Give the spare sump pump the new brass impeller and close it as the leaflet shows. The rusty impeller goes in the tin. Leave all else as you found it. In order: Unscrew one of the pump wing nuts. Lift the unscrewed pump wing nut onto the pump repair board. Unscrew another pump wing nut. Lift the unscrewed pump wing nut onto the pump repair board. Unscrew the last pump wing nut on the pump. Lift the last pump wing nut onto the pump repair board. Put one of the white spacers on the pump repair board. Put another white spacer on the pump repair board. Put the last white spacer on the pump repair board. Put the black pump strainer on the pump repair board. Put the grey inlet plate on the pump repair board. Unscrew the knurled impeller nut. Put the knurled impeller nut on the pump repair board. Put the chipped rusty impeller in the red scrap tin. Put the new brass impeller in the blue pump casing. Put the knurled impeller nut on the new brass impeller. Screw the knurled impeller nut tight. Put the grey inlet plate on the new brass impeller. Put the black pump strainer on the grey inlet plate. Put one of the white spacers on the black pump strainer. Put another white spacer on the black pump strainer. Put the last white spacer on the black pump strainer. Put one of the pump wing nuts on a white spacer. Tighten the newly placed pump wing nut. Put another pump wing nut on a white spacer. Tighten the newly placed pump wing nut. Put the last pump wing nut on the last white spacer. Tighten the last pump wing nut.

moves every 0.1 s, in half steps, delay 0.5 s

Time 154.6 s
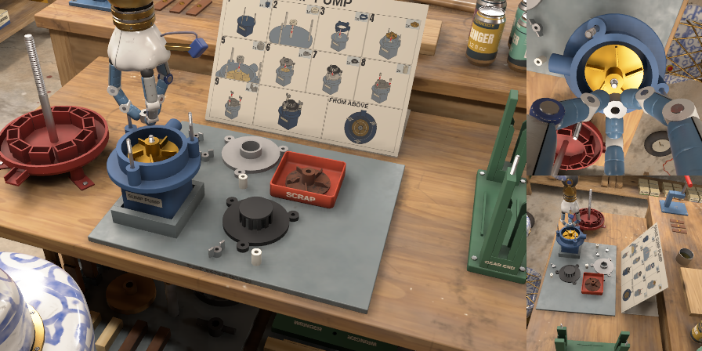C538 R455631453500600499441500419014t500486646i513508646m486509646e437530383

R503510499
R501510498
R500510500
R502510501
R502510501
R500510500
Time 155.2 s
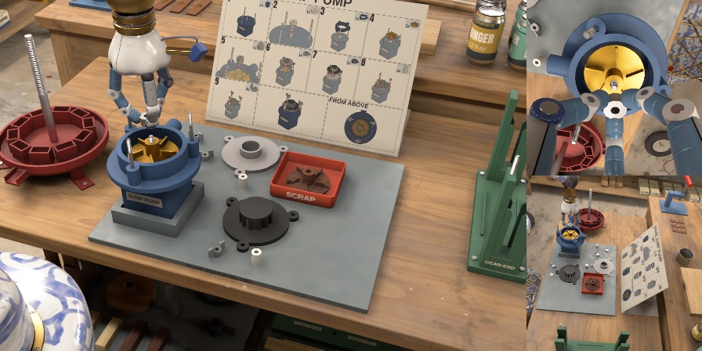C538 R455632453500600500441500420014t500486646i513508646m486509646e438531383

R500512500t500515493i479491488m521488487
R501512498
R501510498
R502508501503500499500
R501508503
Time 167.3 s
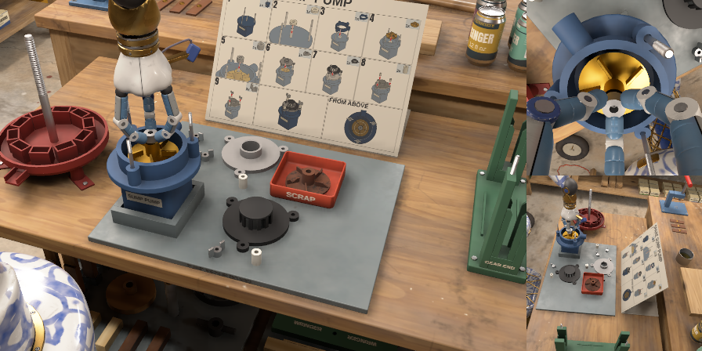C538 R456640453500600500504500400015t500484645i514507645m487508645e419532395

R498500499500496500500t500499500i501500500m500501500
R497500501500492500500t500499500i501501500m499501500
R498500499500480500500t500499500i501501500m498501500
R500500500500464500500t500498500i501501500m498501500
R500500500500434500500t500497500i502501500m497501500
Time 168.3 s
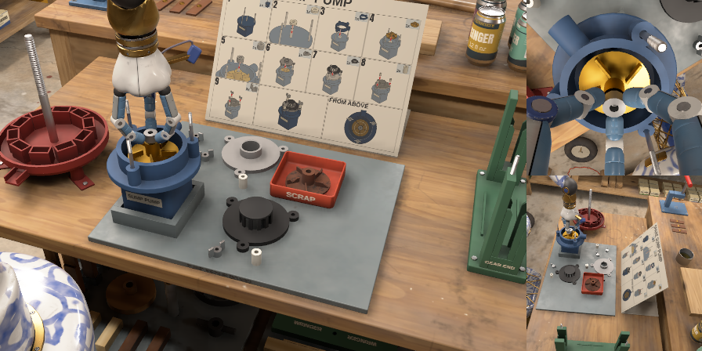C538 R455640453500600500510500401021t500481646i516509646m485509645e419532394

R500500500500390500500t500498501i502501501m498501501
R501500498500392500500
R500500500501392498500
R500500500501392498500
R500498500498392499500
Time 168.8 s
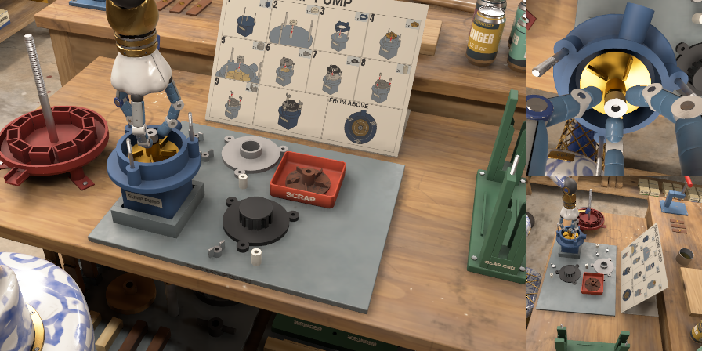C538 R455639453500600500588500453027t500478646i519511646m482511646e423532393

R502498501498392499500
R502500501498392499500
R501500498500392500500
R500500500500392500500
R500500500499392497500
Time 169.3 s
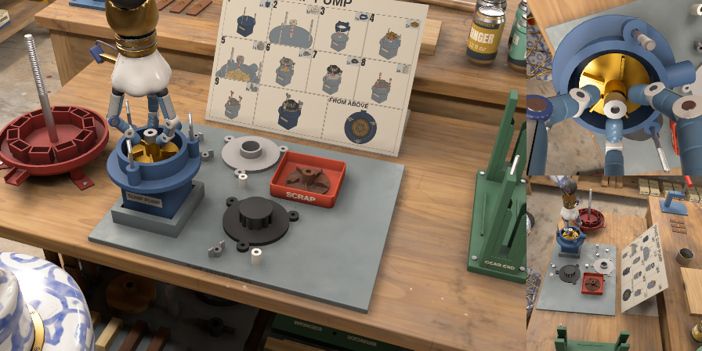C538 R455640453500600501585499553031t500476647i521512647m480512647e427531391

R500500500499392497500
R500498500498392499500
R500500500498392499500
R500500500500392500500
R500500500500392500500
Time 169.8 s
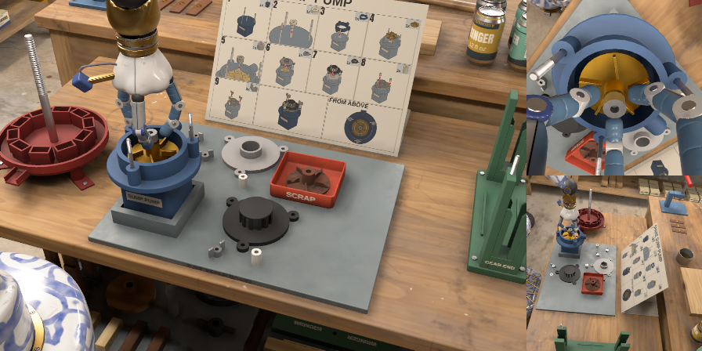C538 R456640453500600500497500600031t500476647i521512647m480512647e431531390

R501500498498392499500
R500500500498392499500
R500500500500392500500
R500500500500392500500
R500500500501400498500
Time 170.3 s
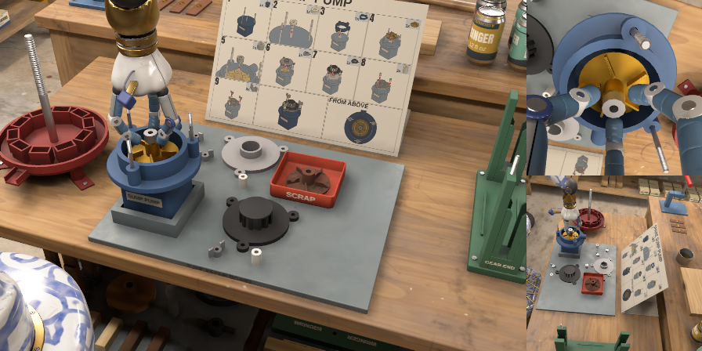C538 R456640453500600500412500548031t500476647i521512647m480512647e434531388

R500500500501438498500
R501498498500478500500
hold
R500500500
Rt500503500i497499500m503498500
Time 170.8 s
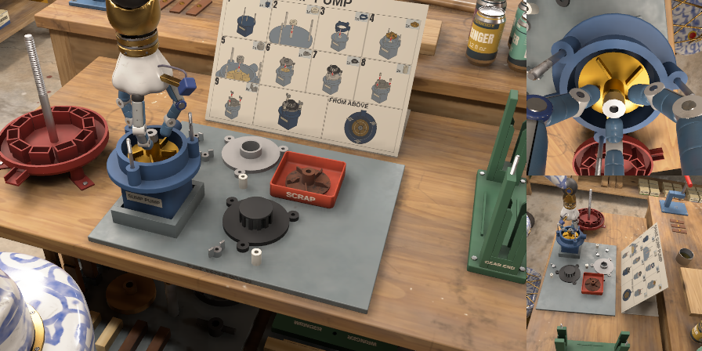C538 R455640453500600500414500448031t500476647i521512647m480512647e438532387

R500500500500502500500t500509500i492496500m505497500
Rt500506500i495498500
R500500500500506500500t500506500i495497500m505497500
R500500500500512500500t500500499i496497500m505497500
R500498500500524500500t500505498i495497498m505497498
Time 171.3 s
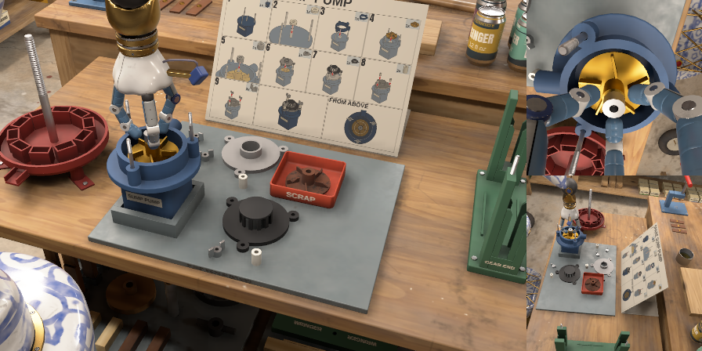C538 R455640453500600500432500427031t500476647i521512647m480512647e440532386

R500500500500542500500t500511495i487493493m512493493
R500500500500570500500t500517492i480490487m518489488
R498498499500596500500t500516492i479490487m519488487
R498498499500606500500
R500498500502608501500
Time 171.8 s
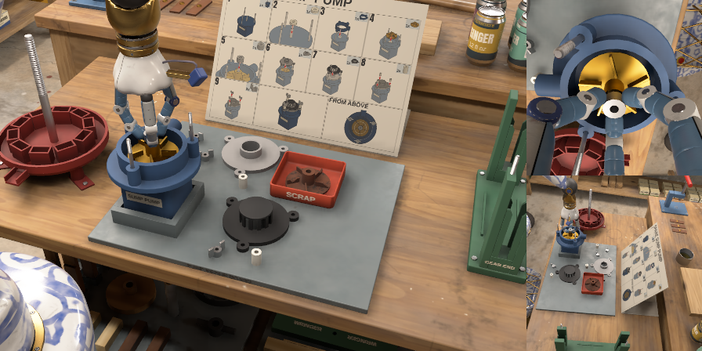C538 R456640453500600500427500432018t500482647i515508648m485508648e439532386

R500498500502608501500i480491488m518488488
R500498500501608503500
R500498500501606503500
R500498500500606500500
R500498500500608500500i479492487m518487487
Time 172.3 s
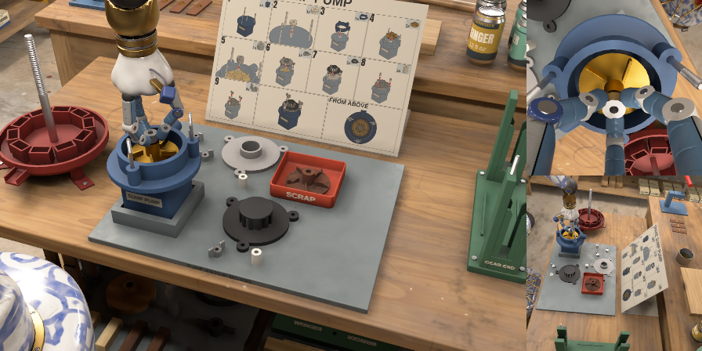C538 R456640453500600500400500505015t500485646i514507646m487509646e436532387

R500498500502608501500
R500498500502608501500
R500498500501608503500
R500498500501606503500
R500498500500606500500
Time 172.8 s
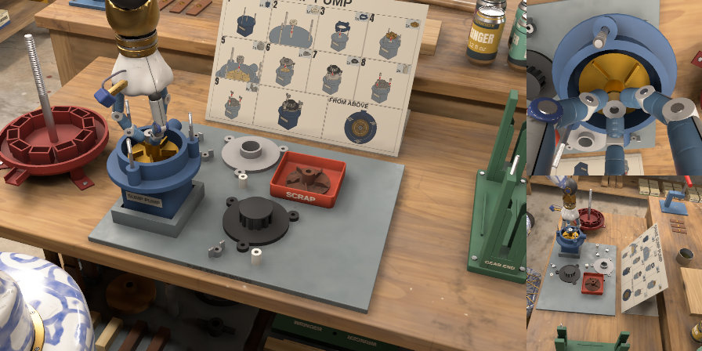C538 R456640453500600500453500588015t500485646i514507646m487509646e432531389

R500498500500608500500
R501498498502608501500
R501498498502608501500
R501498498500608500500
R501498498500608500500
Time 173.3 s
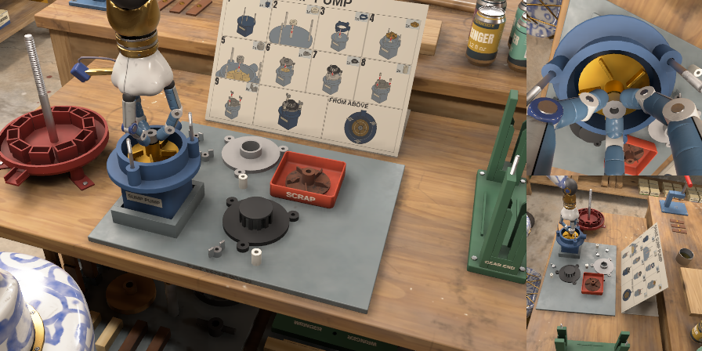C538 R455640453500600500552500586015t500485646i513507646m486508646e429531390

R501498498502606501500
R499498497502606501500i479493488m518486488
R499498497499608502500
R499498497499608502500
R499498497500606500500
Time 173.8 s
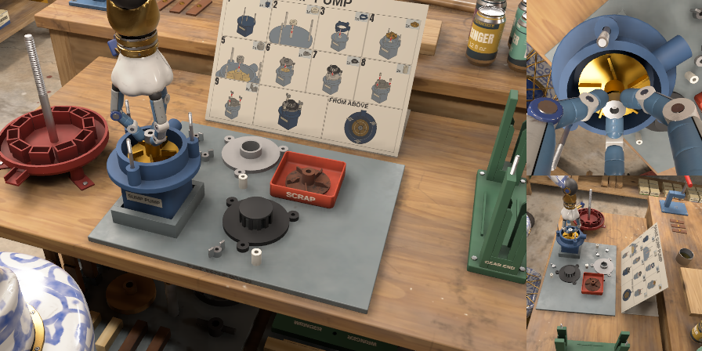C538 R456640453500600500600500499015t500485646i513507646m486508646e425532392

R497498496500608500500
R496498498500602500500
R496498498500562500500
hold
hold
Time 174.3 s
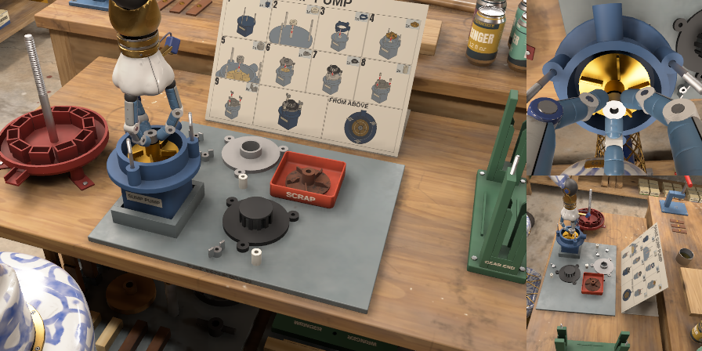C538 R456640453500600500551500414015t500485646i513508646m486508646e422532394

hold
R498500499500500500500
hold
R498498499
hold
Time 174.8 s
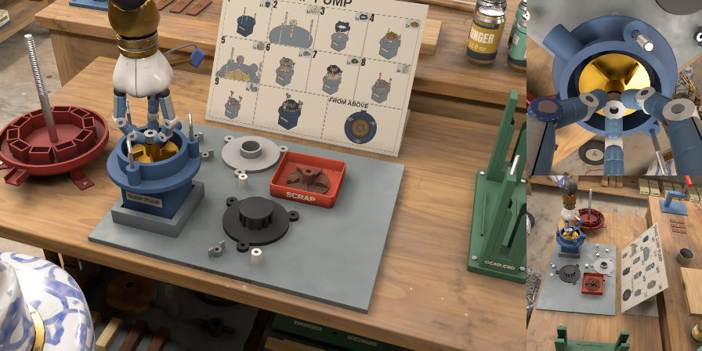C538 R456640453500600501494501400015t500485646i513508646m486508646e419532395

R500500500500500500500
Rt500514493m519488487
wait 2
R498498499500498500500t500510495i486494492m514491492
R496498498499496502500t500503499i496498498m504497498
R496498498497494501500t500499500i501500500m499500500
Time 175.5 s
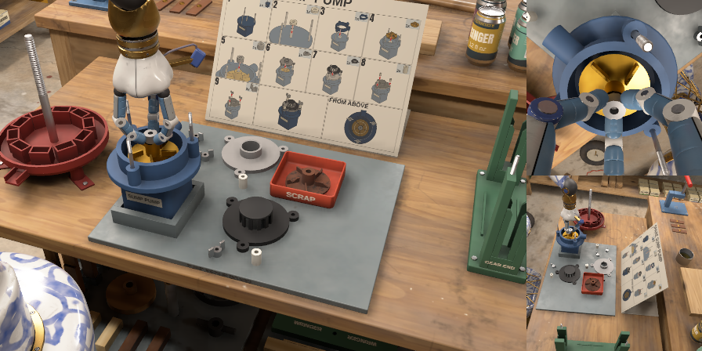C538 R456640453501600501493501400015t500485646i513508646m485508646e419532395

R496498498498492499500t500499500i501501500m499501500
R498500499500482500500t500499500i501501500m499501500
R498500499500464500500t500499499i501501499m498501500
R500500500500434500500t500495499i505503499m495503500
R500498500500406500500t500493499i505503500
R500498500500394500500t500495500
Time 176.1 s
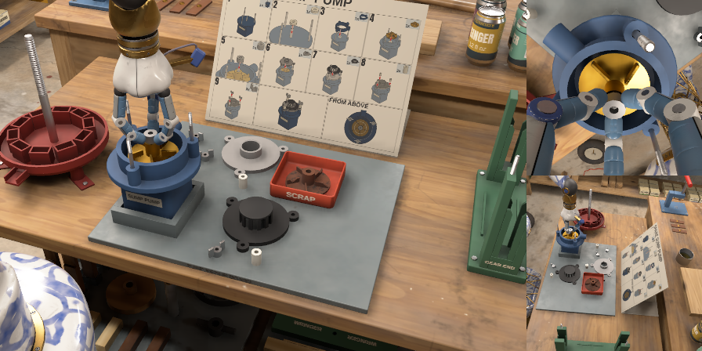C538 R456640453500600500496500400017t500483647i514509647m485508646e419532395

R500500500500392500500
R500500500501390498500i501500500
R500498500501390498500
R501498498498392499500
R500500500498392499500
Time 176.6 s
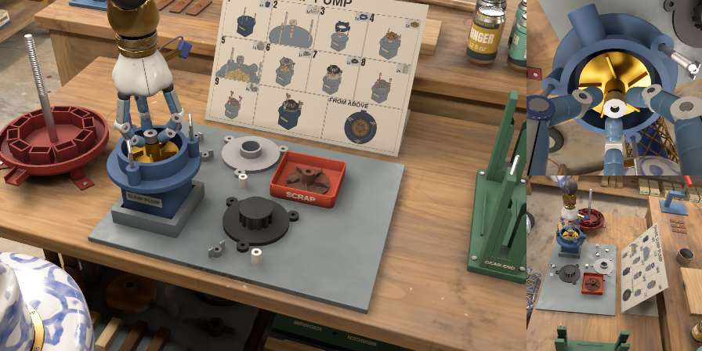C538 R456640453500600500544500410028t500478646i519511646m481511646e421532394

R500500500500392500500
R500500500500392500500
R500500500498392499500
R502500501498392499500
R500500500500392500500
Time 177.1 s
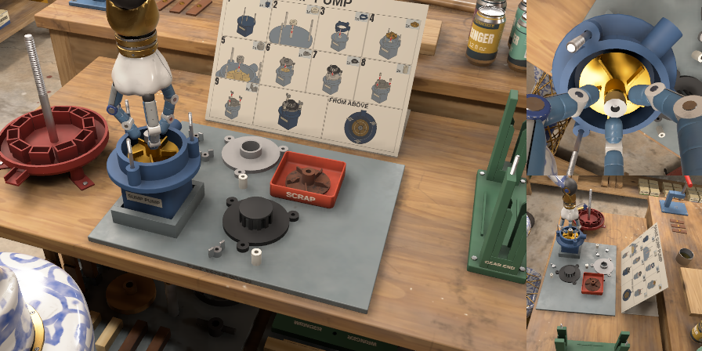C538 R456640453500600500600500493032t500476646i520512646m479511646e425531392

R500500500500392500500
R500498500500392500500
R500498500498392499500
R500500500499392497500
R500500500500390500500
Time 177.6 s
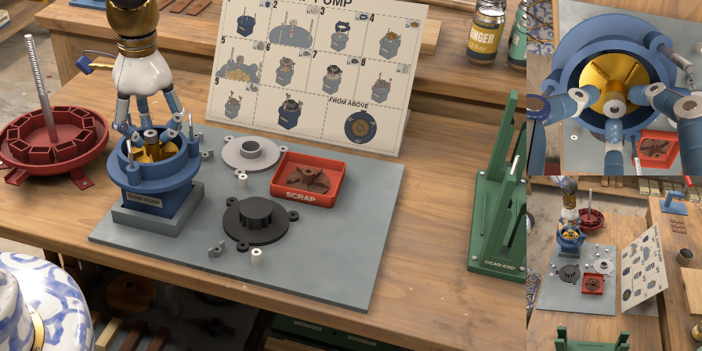C538 R456640453500600500556500583032t500476646i521512646m479512646e429531391

R501500498500392500500
R501500498498392499500
R500500500498392499500
R500500500500392500500
R500500500500392500500
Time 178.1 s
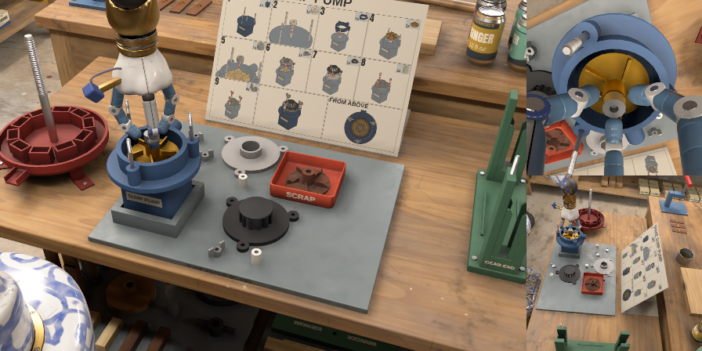C538 R456640453500600500457500590032t500476646i521512646m479512646e432531389

R500500500501392498500
R500500500499392497500
R501500498498400499500
R500498500500438500500
R500498500500478500500
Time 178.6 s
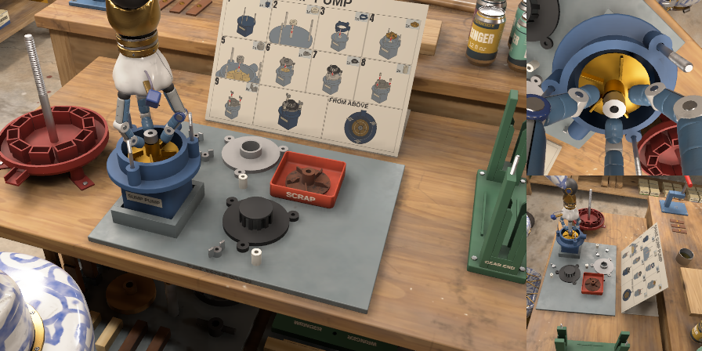C538 R456640453500600500400500509032t500476646i521512646m479512646e436532388

hold
hold
Rt500502500i498499500m502499500
R500500500502502501500t500507500i493496500m507496500
R500500500502506501500t500511500i491495500m509495500
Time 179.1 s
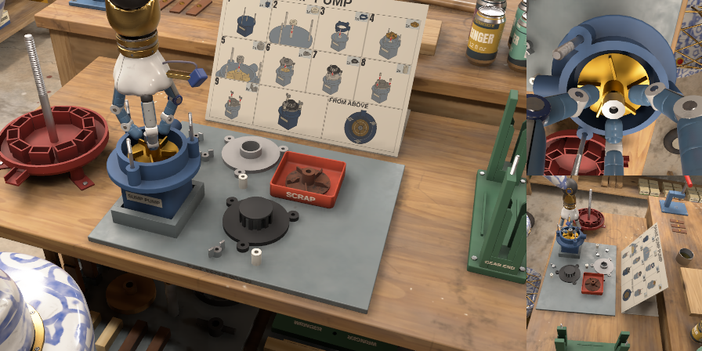C538 R456640453500600500431500428032t500476646i521512646m479512646e440532386

R500500500500512500500t500503499i495497498m505497498
R500500500500524500500t500508496i489493494m512494494
R500500500500542500500t500513493i483490489m518490489
R500498500500574500500t500514493i481490489m518489489
R500498500500604500500t500512495i483493491m515490491
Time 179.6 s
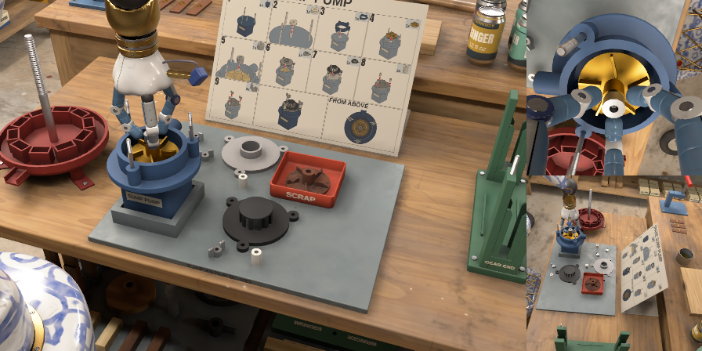C538 R455640453500600500431500428023t500480646i517510647m483509647e440532386

R500498500502616501500t500513493i482492489m516489489
R500498500501616503500
R500498500501616503500m516488489
R500498500500616500500t500512494i482493490
R500498500500616500500
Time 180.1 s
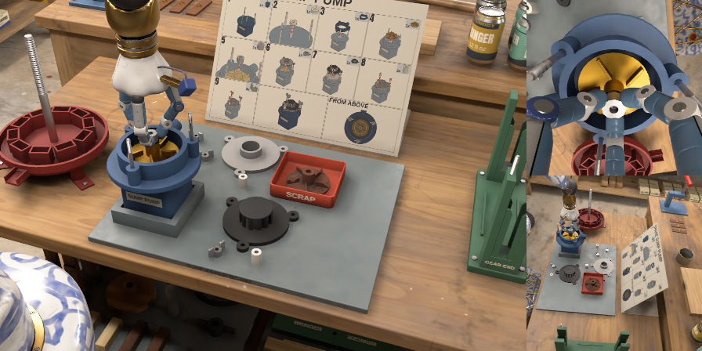C538 R455640453500600500406500467015t500484645i514506645m487508645e438532387

R500498500501616503500
R500498500501616503500
R500498500500616500500
R500498500500616500500
R500498500502618501500
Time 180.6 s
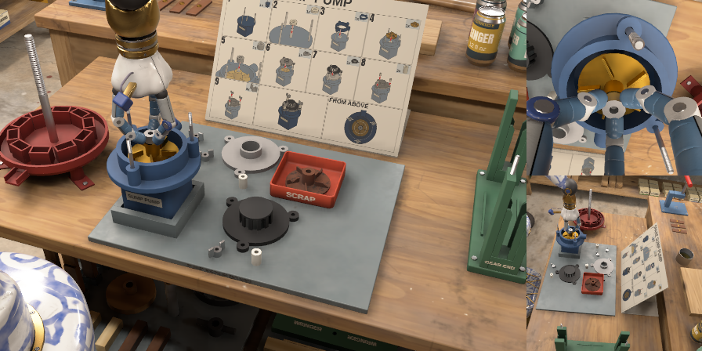C538 R455640453500600500429500570015t500484645i514507645m487508645e434532389

R500498500502616501500
R500498500501616503500
R500498500501616503500i481494490m516488489
R500498500500616500500
R500498500500616500500
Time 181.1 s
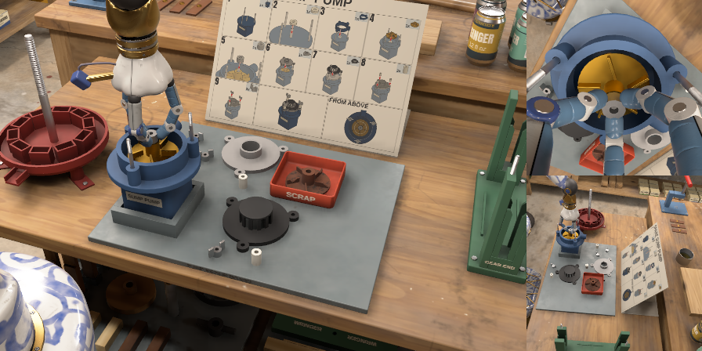C538 R456640453500600500532500595015t500484645i514507645m487508645e430531390

R499498497500616500500
R499498497502616501500
R498498499502618501500
R498498499499618502500
R498498499499616502500
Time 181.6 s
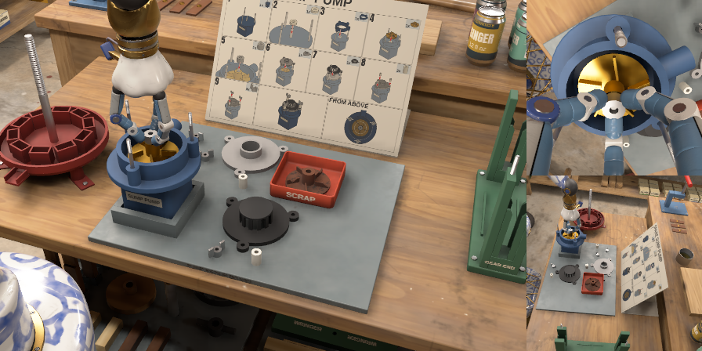C538 R456640453500600500599500513015t500484645i513508645m486508646e426532392

R498498499500616500500
R498498499500608500500
R498498499500566500500
R498498499500522500500
hold
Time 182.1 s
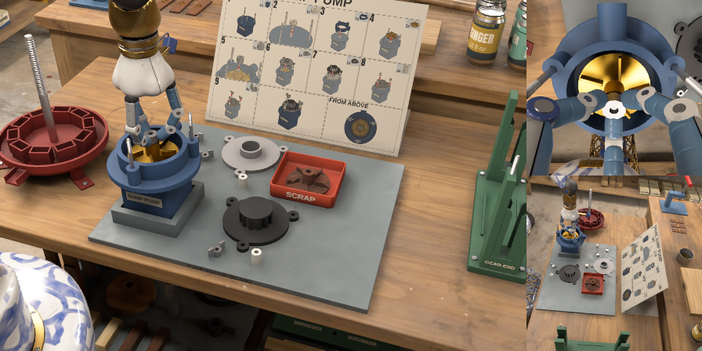C538 R456640453500600500555500416015t500484645i513508645m486508646e422532394

hold
Rt500506497i491496495m509494495
Rt500499500i499500500m501500500
R497498501500496500500i501501500m499500500
R497498501500492500500t500499500i501501500m499501500
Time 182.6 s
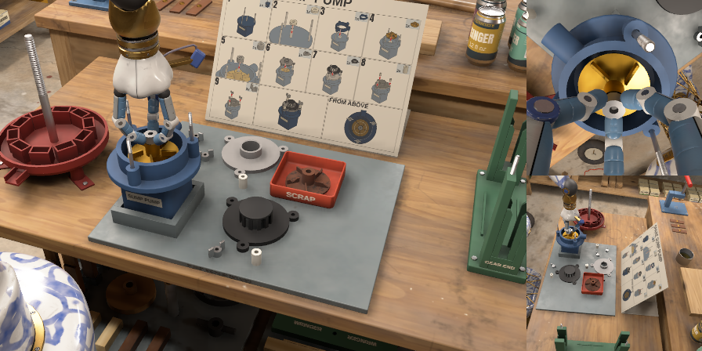C538 R456640453500600500495500400015t500484645i513508645m486507646e419533395

R500500500500480500500t500498500i501501500m498501500
R501500498500464500500t500497500i501501499m497501500
R501500498500434500500i502501499m497501500
R500500500500406500500t500498500i503502500m497502500
R500498500500394500500t500498501i503502501
R500498500501392498500t500498501i503501501m498502501
R500500500501392498500t500498501
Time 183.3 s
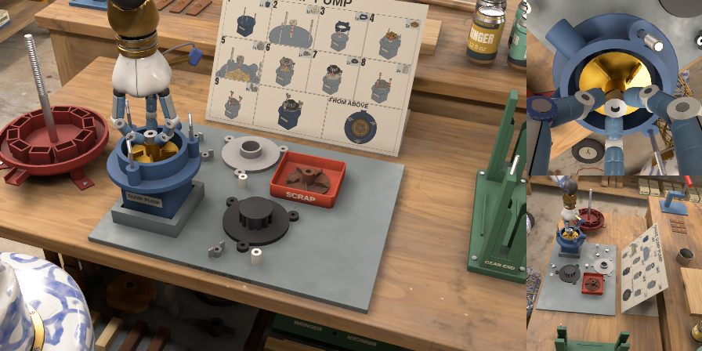C538 R456640453500600500503500400020t500482645i516509646m485509646e419533395

R500500500500392500500i501501500
R500500500498392499500t500499500i501501500
R500500500499390497500t500499500m499500500
R500500500500392500500
R500498500500392500500
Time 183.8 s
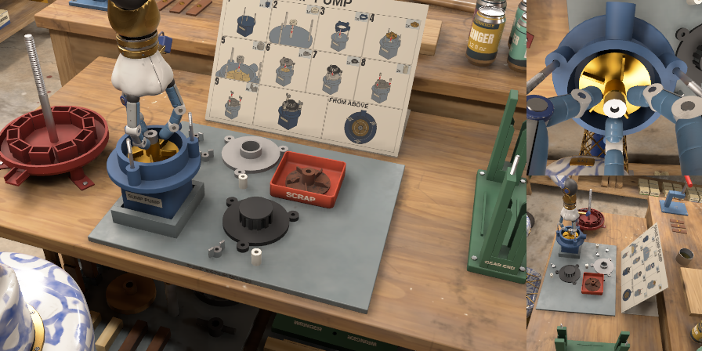C538 R456640453500600500577500436028t500478646i519511646m481511646e423532393

R502498501500392500500
R500500500498392499500
R500500500498392499500
R500500500500392500500
R500500500500392500500
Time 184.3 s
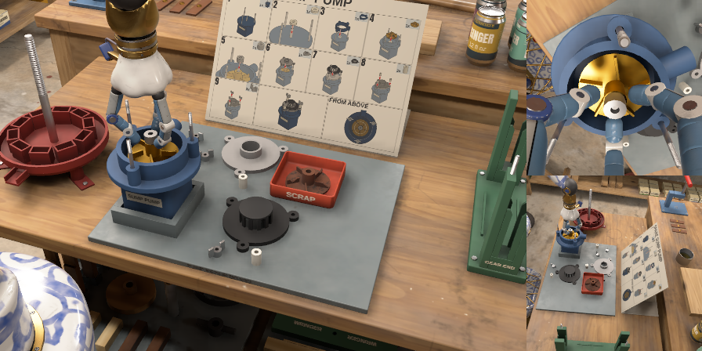C538 R455640453500600500594500534031t500476647i521512646m480512647e426532392

R500500500501392498500
R500500500501392498500
R501498498498392499500
R501498498498390499500
R500500500498392499500
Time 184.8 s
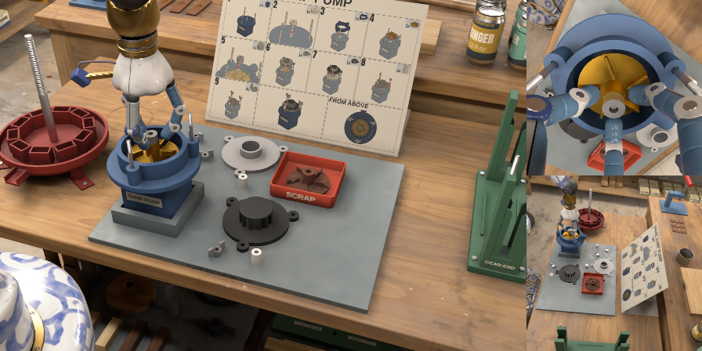C538 R456640453500600500518500598032t500476647i521512646m479512647e430531390

R500500500498392499500
R500500500500392500500
R500500500500392500500
R500500500501392498500
R500500500501392498500
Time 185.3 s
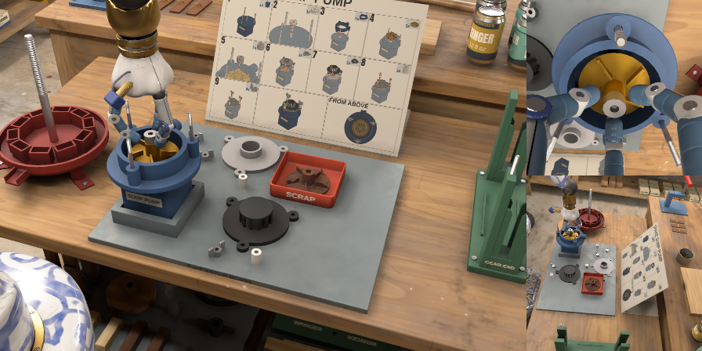C538 R456640453500600500424500565032t500476647i521512646m479512647e434532389

R501500498498400499500
R501500498498438499500
R500500500500478500500
hold
hold
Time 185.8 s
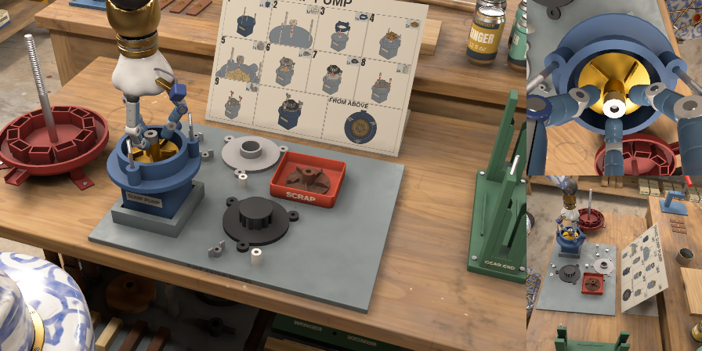C538 R456640453500600500406500467032t500476647i521512646m479512647e438532387

Rt500503500i498499500m503499500
R500500500500504500500t500508500i493496500m508496500
R500500500500506500500t500504500i497498500m503499499
R500498500500510500500t500505498i493496497m507496497
R500498500500524500500t500510495i487492493m514492493
R500500500502544501500t500516493i481489489m520488489
